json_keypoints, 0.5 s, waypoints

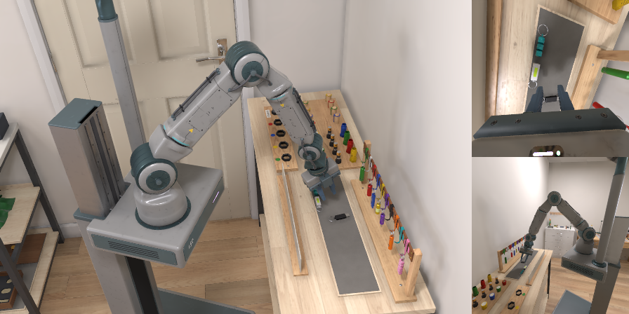R 492 304 72, 23 18 -96, 72 62 29, 29. Base. Camera 685 -926 1218, -30 73 -62, 94 32 -7
{"arm": {"points": [464.2, 282.3, 187.1, 474.4, 288.7, 65.3, 509.7, 319.1, 79.6]}, "base": [0.0, 0.0, 0.000]}

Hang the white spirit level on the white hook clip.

{"arm": {"points": [464.0, 302.7, 178.5, 437.5, 306.8, 59.0, 483.5, 322.6, 59.2]}}
